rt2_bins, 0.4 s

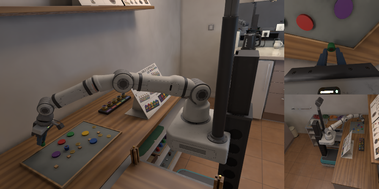R 726 514 70, 39 16 -91, -39 92 0, 24. Base. Camera -135 900 625, 47 -79 -40, -87 -48 -8

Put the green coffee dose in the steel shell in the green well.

0 126 70 157 127 127 94 212 128 128 128
